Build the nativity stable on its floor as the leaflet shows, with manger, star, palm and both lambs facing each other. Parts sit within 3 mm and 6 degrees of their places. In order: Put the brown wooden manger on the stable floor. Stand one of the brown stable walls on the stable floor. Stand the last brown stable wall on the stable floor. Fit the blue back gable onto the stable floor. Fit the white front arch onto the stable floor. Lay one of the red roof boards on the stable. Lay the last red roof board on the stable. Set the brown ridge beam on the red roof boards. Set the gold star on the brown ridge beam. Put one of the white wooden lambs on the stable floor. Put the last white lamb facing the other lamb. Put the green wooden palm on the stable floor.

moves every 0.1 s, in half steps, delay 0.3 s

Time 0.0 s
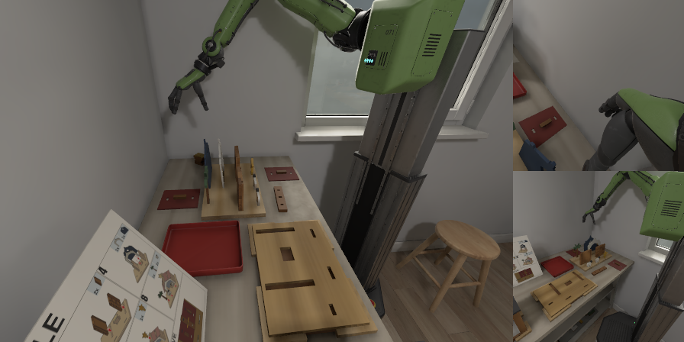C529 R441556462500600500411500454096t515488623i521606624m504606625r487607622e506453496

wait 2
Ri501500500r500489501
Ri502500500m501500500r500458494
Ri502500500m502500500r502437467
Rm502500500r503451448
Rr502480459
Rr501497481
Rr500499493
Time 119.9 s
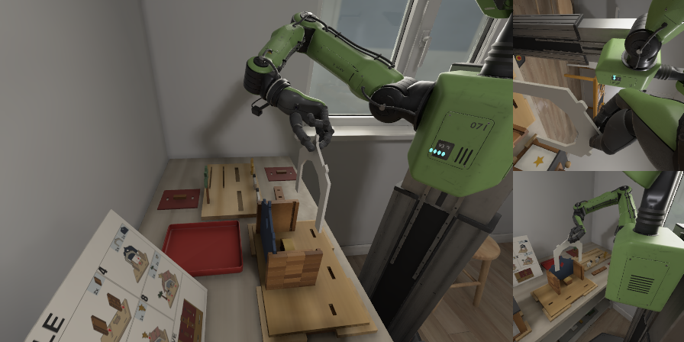C529 R533549364513553416599501516002t515537625i524555625m507554625r490541559e536495456

R502524501e506536505
Re505520504
hold
R501500498
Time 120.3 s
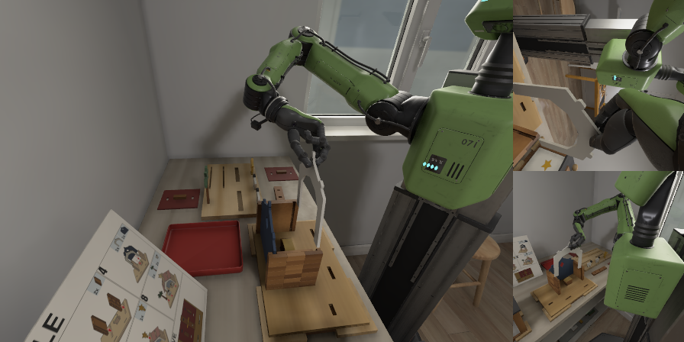C529 R533557364513553416599501516002t516537625i524556626m507554625r490541559e536503456

hold
hold
R500496500
R502492501
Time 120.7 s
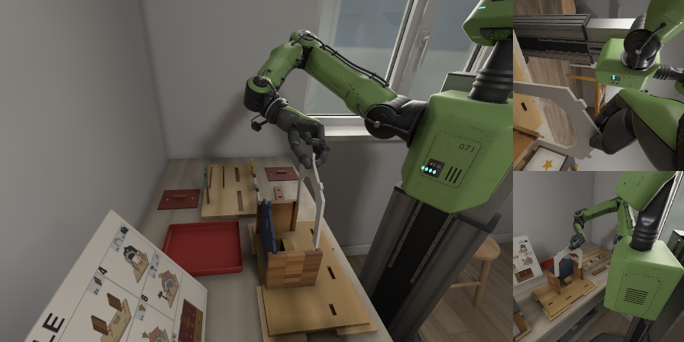C529 R534557364512553416599501515002t516537625i524556626m507554625r490541559e536504456

hold
hold
hold
hold
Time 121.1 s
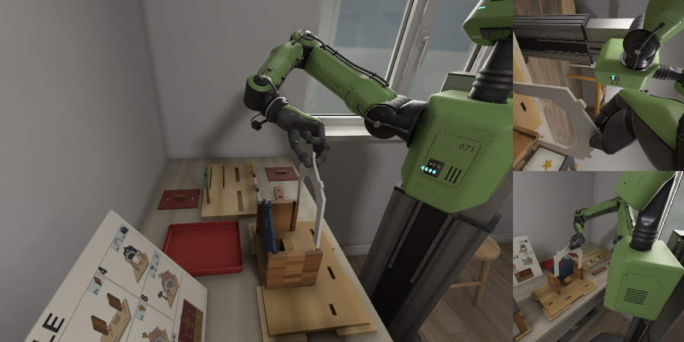C529 R534556364512553416599501515002t516537625i524556626m507554625r490541559e537504457

hold
R501494498
R501482498e501482498
R500470500e500466497
R501468498e500462497
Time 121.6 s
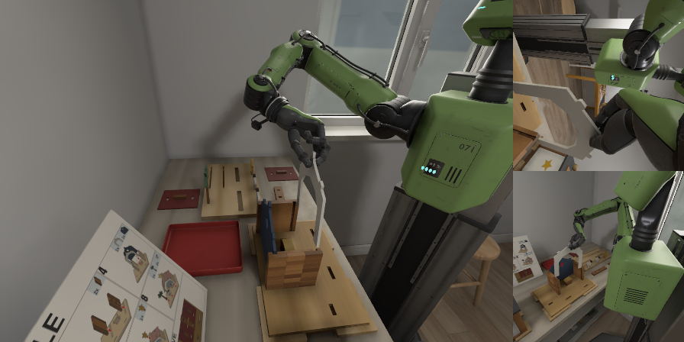C529 R534556364512553416599501515002t516537625i524556626m507554625r490541559e537504457

R501478498e501476498
Rt499506498m499497499e503492500
hold
hold
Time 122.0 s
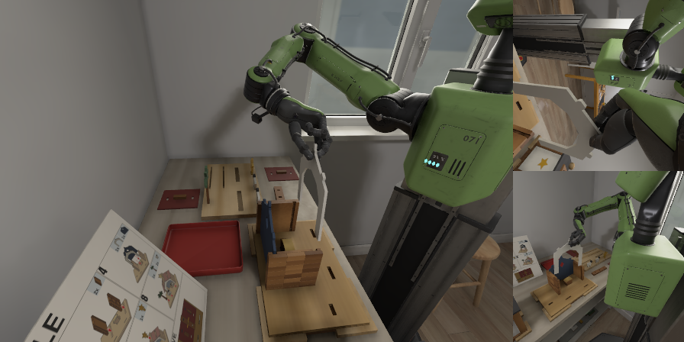C529 R534550364512553416599501515002t516537625i524556626m507554625r490541559e537497457

hold
R500510500503498503500
R498522499506494505500
R498528499509494505500
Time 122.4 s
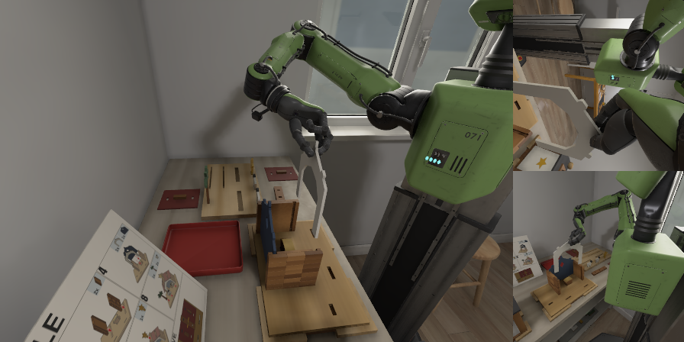C529 R534550364512553416599501515002t515538624i524556626m506555626r490541559e537497457

R498528499507494503500
R500520500
R500512500
hold
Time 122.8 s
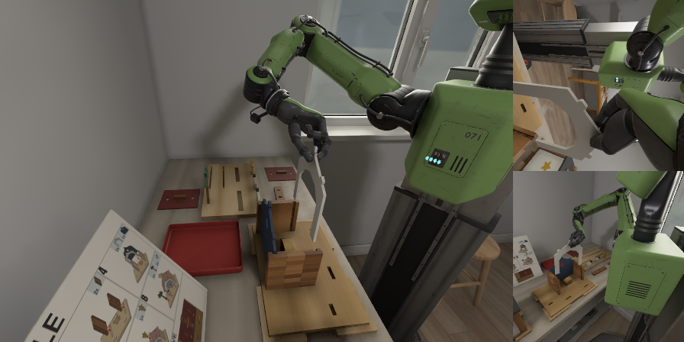C529 R534554364514557419598503519002t515538624i524556626m506555626r490541559e535493451

hold
hold
R504502501498498499500
R509504502
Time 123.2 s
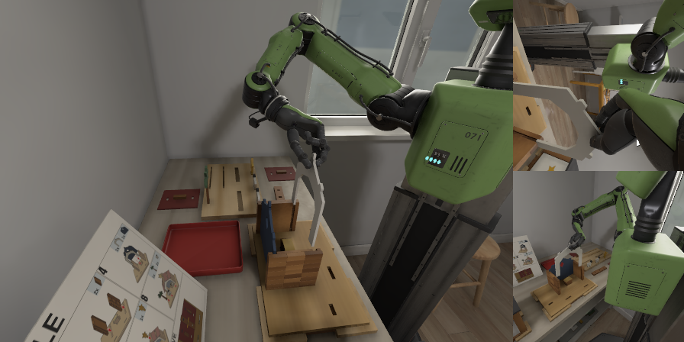C529 R533557364514557419598504520002t515538624i524556626m506555626r490541559e534493451

R507506501500498497500e497506503
R503504500i500496498
R498506499498500499500
R498510499
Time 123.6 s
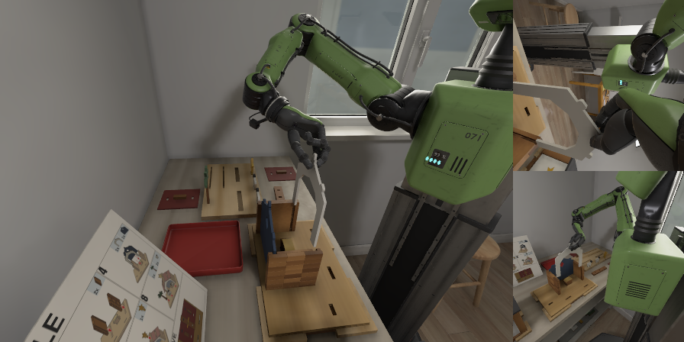C529 R535558364516557419598503521002t515538624i524556626m506555626r490541559e534495451

hold
hold
hold
hold
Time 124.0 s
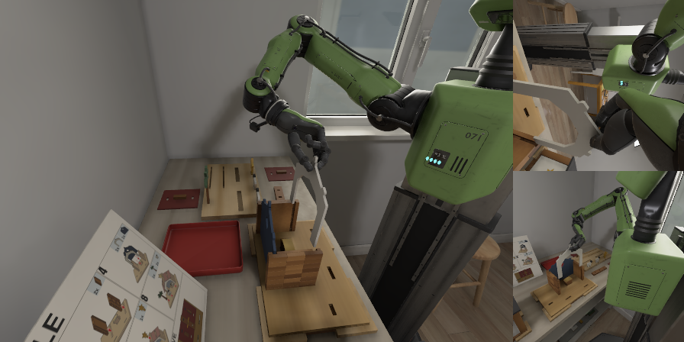C529 R534559364516556419598502521002t515537624i524555625m506555626r490541559e533495451

R501494498
R503490500
R503492500
hold
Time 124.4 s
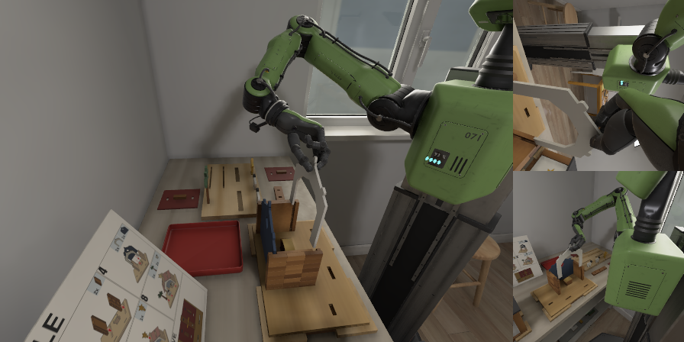C529 R534559364516556419598502521002t515537624i524555625m506555626r490541559e533495451

R500498500
hold
R501500498
R508498491503506503500
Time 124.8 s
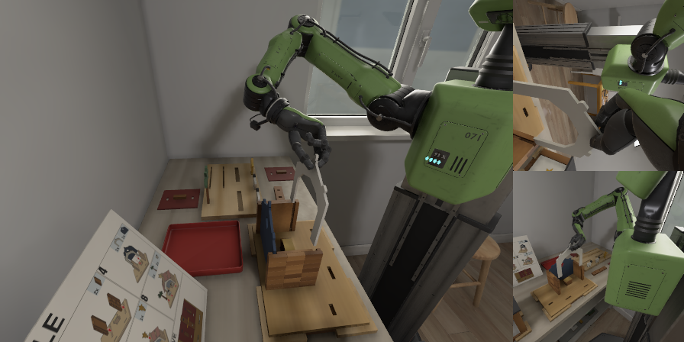C529 R535557364516556419598502521002t515537624i524555625m506555626r490541559e534495451

R513496484505510504500
R510496488503508503500
hold
hold
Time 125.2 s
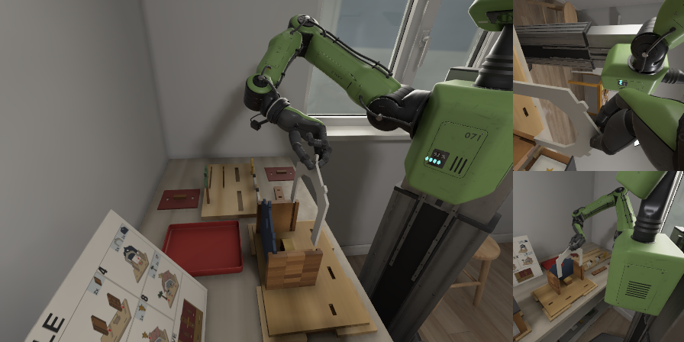C529 R535557363513557419598503518002t515537624i524555625m506555626r490541559e535493451

hold
hold
R501500498
R501502498
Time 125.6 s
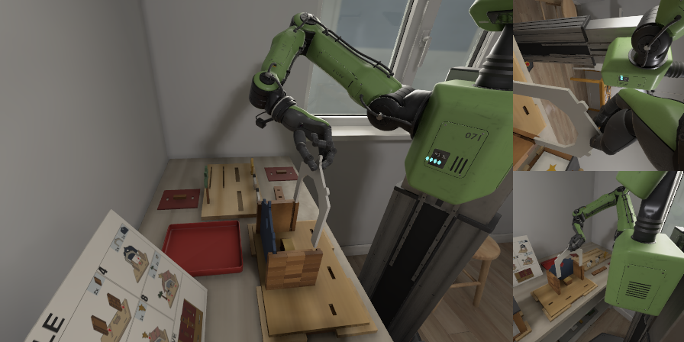C529 R536557362511558419599503516002t515537624i524555625m506555626r490541559e535493452

R501502498
hold
hold
R501500498502500501500
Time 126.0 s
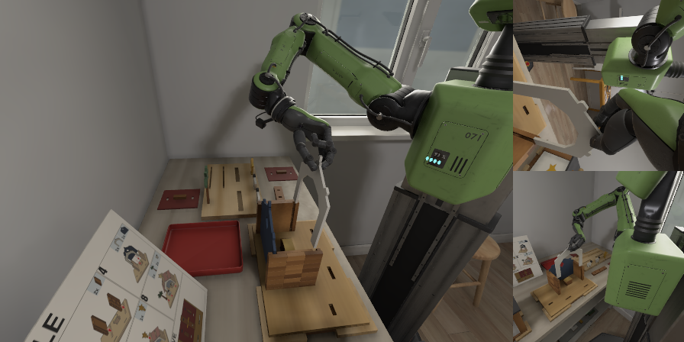C529 R536557362511558419599504516002t515537624i524555625m506555626r490541559e535493452

Rt501507498i499498499
R501502498501502498500
R500504500
R500508500
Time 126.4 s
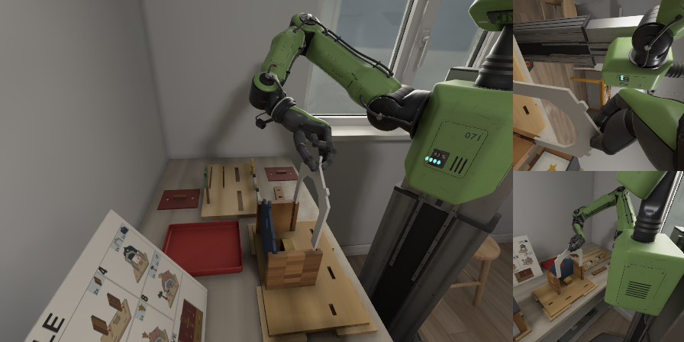C529 R536557362511559420599504516002t515537624i524555625m506555626r490541559e535493451

R498508499
hold
R500502500
hold
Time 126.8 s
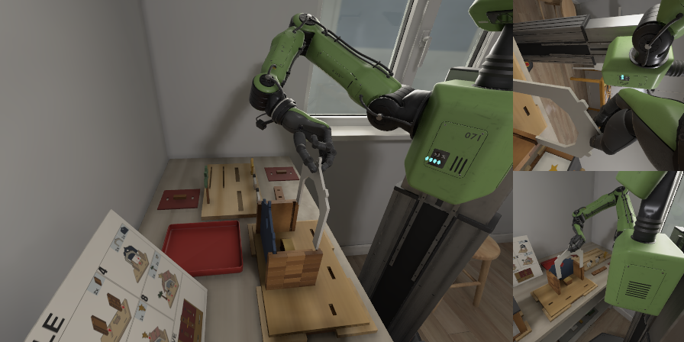C529 R536559362510559420599503515002t515538624i524555625m506555626r490541559e534494451

hold
R500492500
R503488500
R503490500
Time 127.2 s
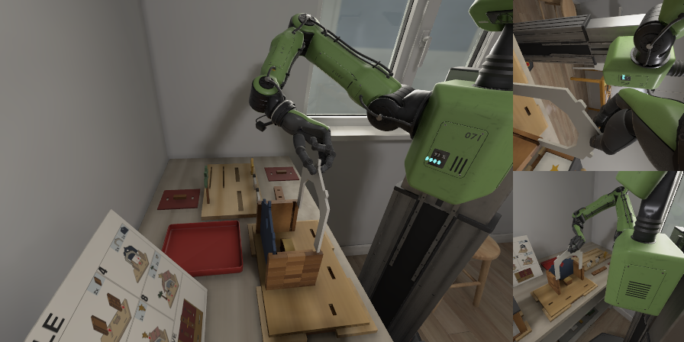C529 R536559362511559420599503515002t515538624i524555625m506555626r490541559e534494451

hold
hold
hold
hold
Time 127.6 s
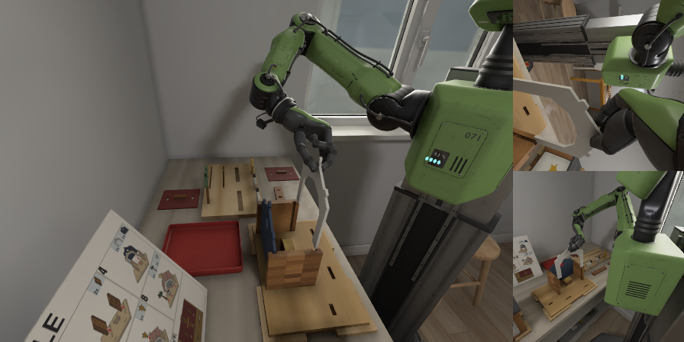C529 R537557362510559420599503515002t515538624i524555625m506555626r490541559e535493452

hold
R495500503496498499500
R489500507491494498500
R487500510488494496500
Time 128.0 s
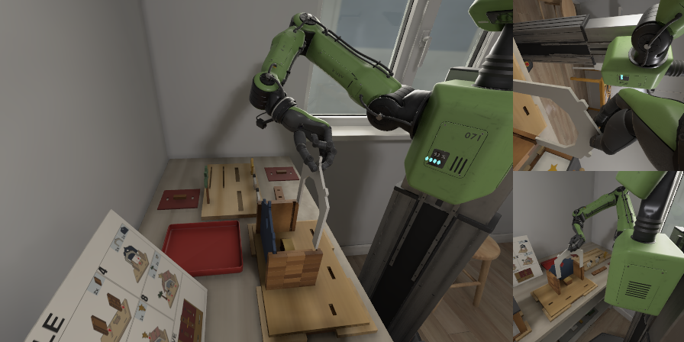C529 R536557362510559420599503515002t515538624i524555625m506555626r490541559e535493452

R487500510489496494500
R492498507
hold
hold
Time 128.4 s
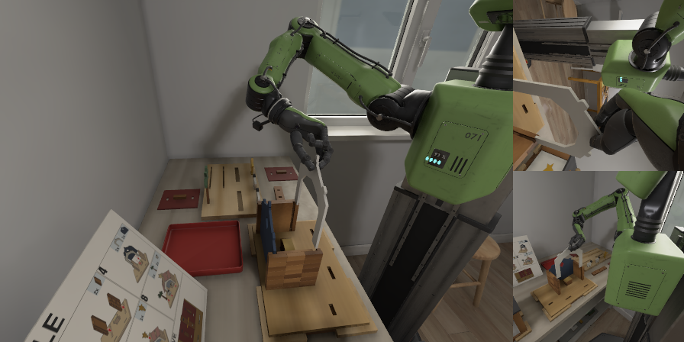C529 R534557363514553416598502518002t515538624i524555625m506555626r490541559e534498454

R501500498
hold
R500502500499500502500
R501502498497500500500
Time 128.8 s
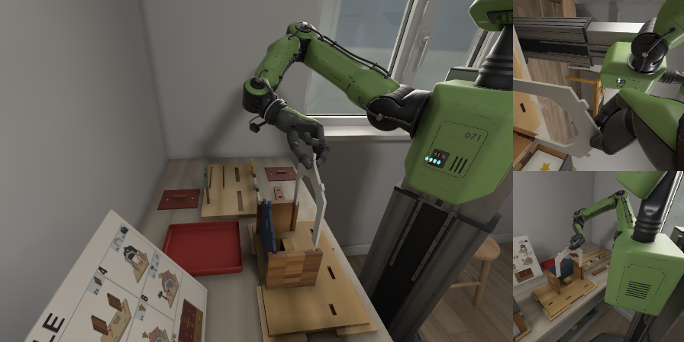C529 R534557364515552416598501519002t515538624i524555625m506555626r490541559e534498454

R501504498
R501506498
R500508500
R500508500
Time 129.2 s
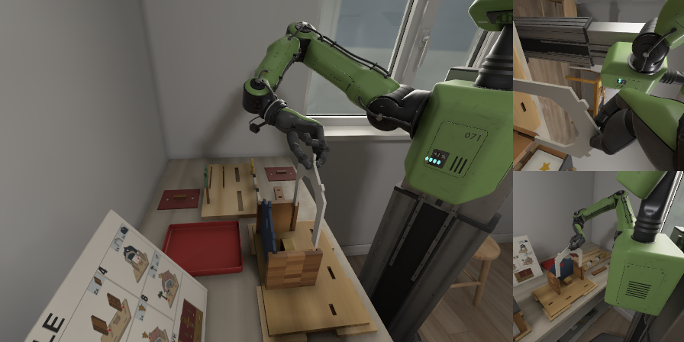C529 R534557364515551415598501519002t515538624i524555625m506555626r490541559e533499454

hold
hold
hold
R497500503501500498500
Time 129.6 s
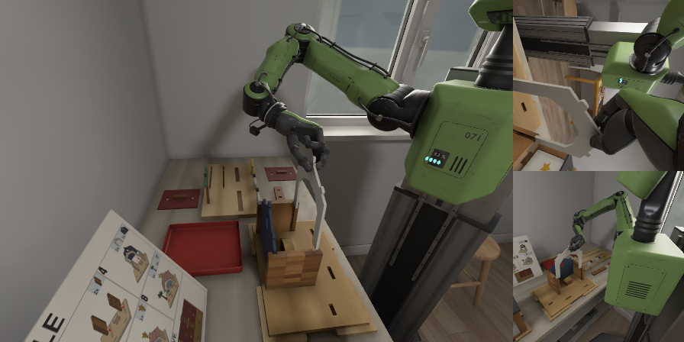C529 R534559364515551415598501519002t515538624i524555625m506555626r490541559e533499453

R495502506503498497500
R500504500504498501500
R506506492506500505500
R510506490505500507500
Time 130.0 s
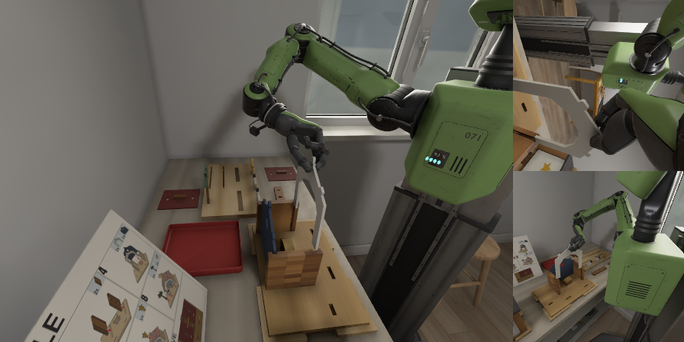C529 R533559364516551416598500519002t515538624i524555625m506555626r490541559e533499453

R509506492503500505500
R504504495
hold
hold
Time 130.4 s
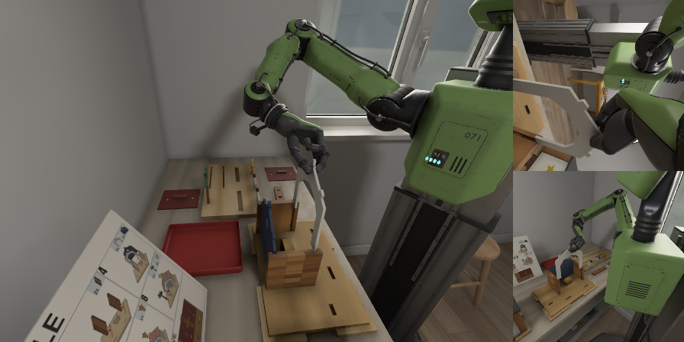C529 R535561363515555417598503519002t515538624i524555625m506555626r490541559e533496451

hold
R498502499500500503500
R495504496
R497504497500500503500
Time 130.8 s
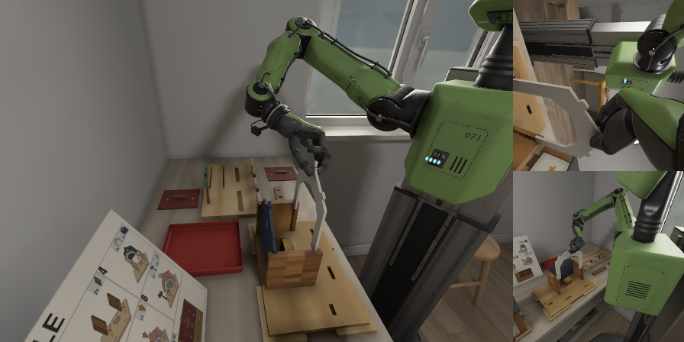C529 R535561363514555418598504519002t515538624i524555625m506555626r490541559e533496451

hold
R500500500
hold
Rt499507498i500497500
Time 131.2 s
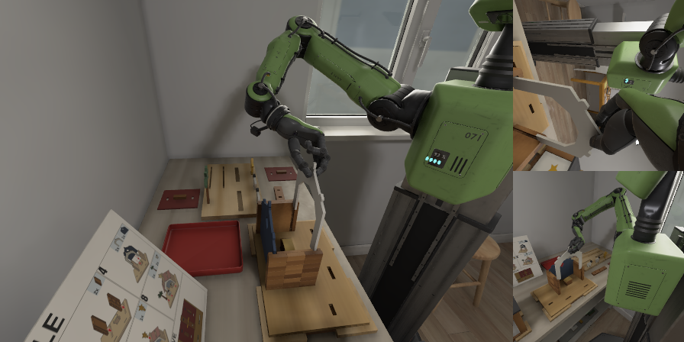C529 R534562362513555418598505519002t515538624i524556625m506554626r490541559e532495450

R500508500e500508500
R500522500e500522500
R500536500e500536500
R500548500e498544499
R500554500e495548496
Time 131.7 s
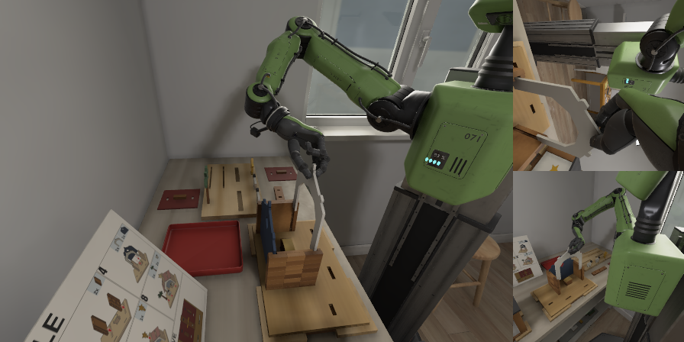C529 R534564362513555418598505519002t515538624i525556626m506554626r490541559e532497450

R500550500e497546497
R500544500e500544500
R501544498e500544500
R501542498e500542500
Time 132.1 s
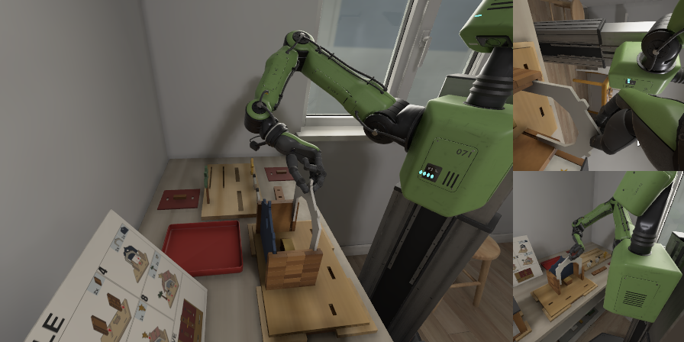C529 R534575362513555418598505519002t515538624i525556626m506554626r490541559e532507449

R500540500e500542500
R500532500e503540503
R500518500e506530505
hold
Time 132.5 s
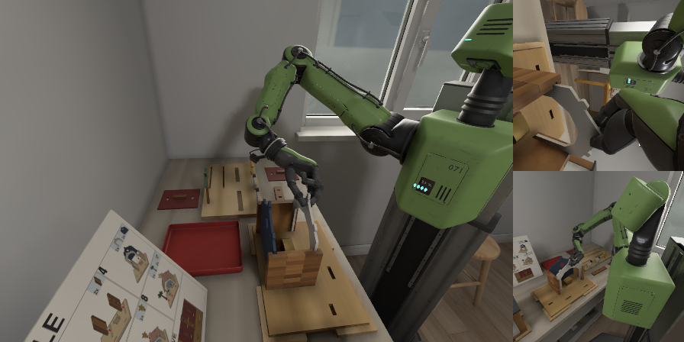C529 R534584362513555418598505519002t515538624i525556626m506554626r490541559e532516449

hold
hold
hold
Rt500506498i499496498
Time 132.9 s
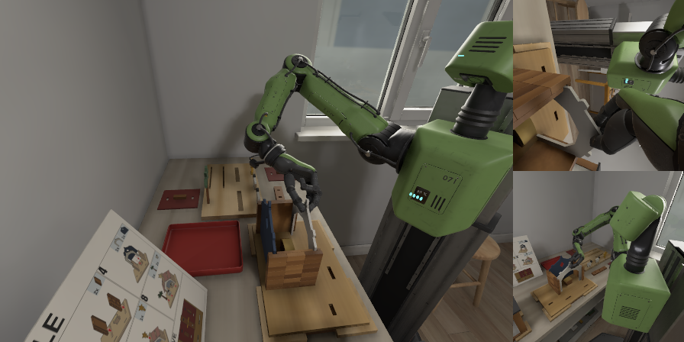C529 R534587363513555418598505519002t515538624i525556626m506554626r490541559e533520450

Rt500503499i499498499m500498499
Rt500501500i500500501m500500501
Rt500499500i500502500m500502500
Rt500497500i500503500m500503500
Rt500496500i500506500m500504499
Rt500493500i500508500m500508500r500500502
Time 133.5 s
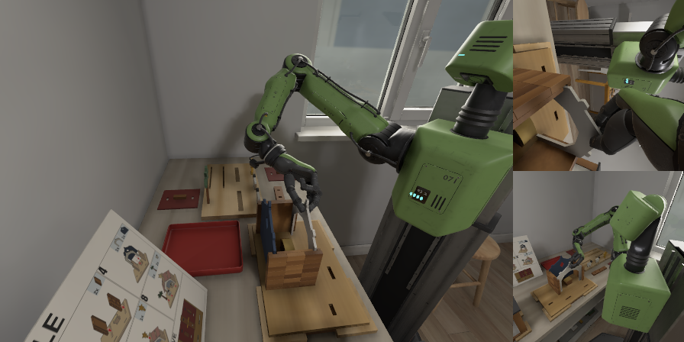C529 R534587362513555418598505519004t515537625i525557627m506555627r490541559e533520450

Rt500496500i500505500m500506500r500499504
Ri499502499r500499505
Rr500499504
Rr500500503
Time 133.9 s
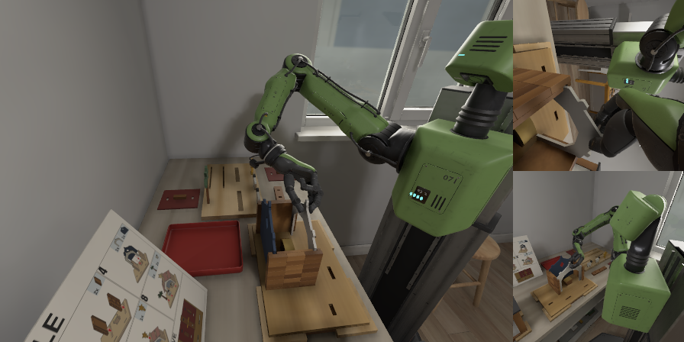C529 R534587362513555418598505519016t515531625i524563626m506562626r490541560e533520450

Ri500499500
Rr500500501
hold
hold
R500490500
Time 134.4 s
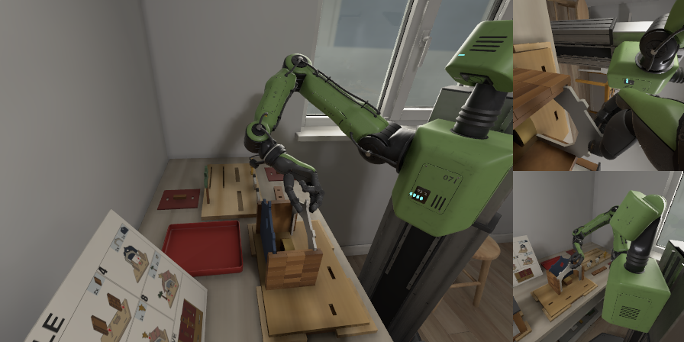C529 R534587362513555418598505519018t515530625i524563626m506564626r490540566e533520450

R500476500
R502462501497502500500
R503456503497502500500
R502470501
hold
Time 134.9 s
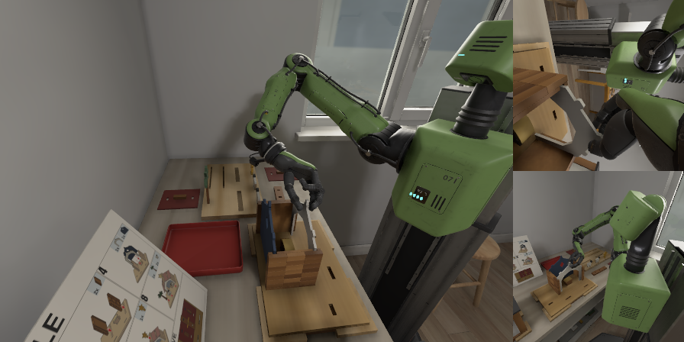C529 R534583363513555418598506519018t515530625i524563626m506564626r490540566e534520452

hold
hold
Ri500501500
Rt500496501i500507502m500496497
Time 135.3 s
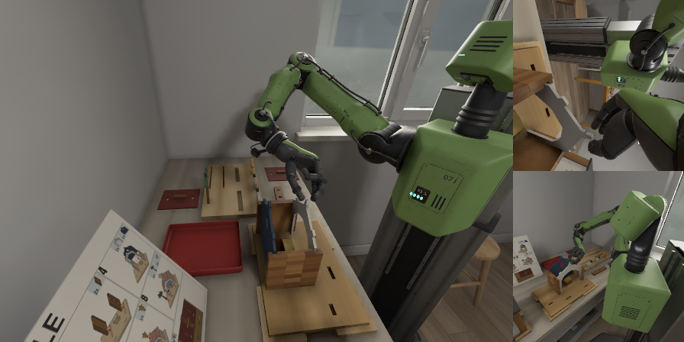C529 R534578363512555417598506518018t515530625i524563626m506564626r490540566e536519453

Rt500483502i498520503m499485485
Rt500469501i495532500m500479467
Rt500467499i495532497m501487461
Rt500474496i494522495m501497468
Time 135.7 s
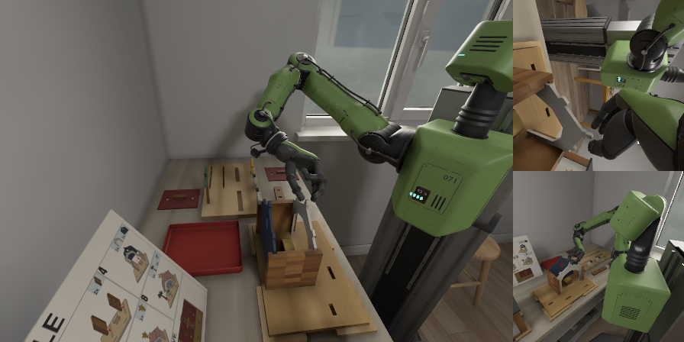C529 R534578363512554417598506518021t515528625i524568627m506560623r490540566e536519453

Rm501501483
Rm500500493
hold
Rm500500499
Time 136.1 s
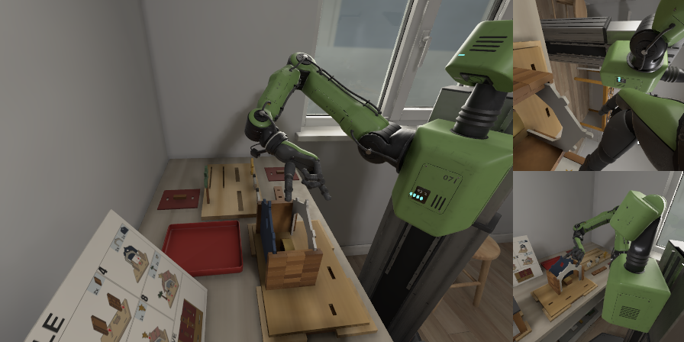C529 R534578363512554417598506518068t515491624i517604624m506544579r490540566e536519453

hold
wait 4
R508488499t500508502i499485502
R517476501t500512502i499481502
R527460501t500512501i500484501
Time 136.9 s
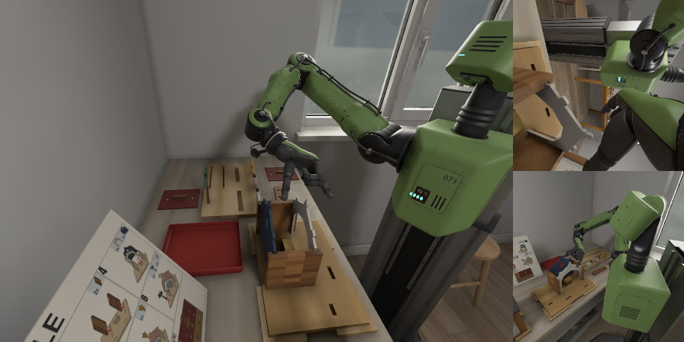C529 R534578363512554417598506518072t515487623i516606623m506544575r490540566e536519453

R529450503500502500500t500511500i500488500
R503446503498512496500t500509499i500488500
R469452503499522492500t500510500i500488500
R431476503502528488500t500511500i500490500
